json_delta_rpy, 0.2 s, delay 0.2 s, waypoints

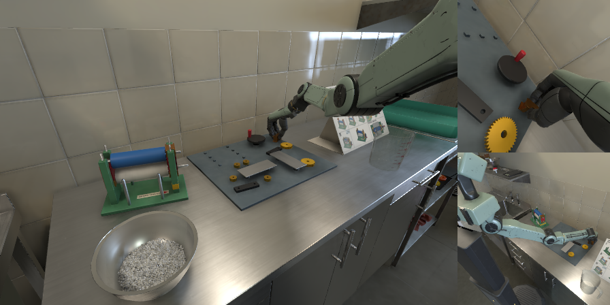R 636 -554 37, 4 -18 -98, 100 -7 5, 9, tips 20 44 147, 27 71 150, 6 73 149, -17 68 146. Base. Camera 209 378 448, 55 -71 -45, -79 -61 -2

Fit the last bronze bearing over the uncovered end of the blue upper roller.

{"arm": {"position": {"x": 7.9, "y": 6.1, "z": 60.0}, "grip": 0.00, "thumb": {"thumb_x": 0.9, "thumb_y": 14.0, "thumb_z": -4.6}, "index": {"index_x": -0.1, "index_y": -10.4, "index_z": -3.2}, "middle": {"middle_x": 0.2, "middle_y": -4.7, "middle_z": -2.0}, "ring": {"ring_x": 0.0, "ring_y": 0.8, "ring_z": 0.0}}}
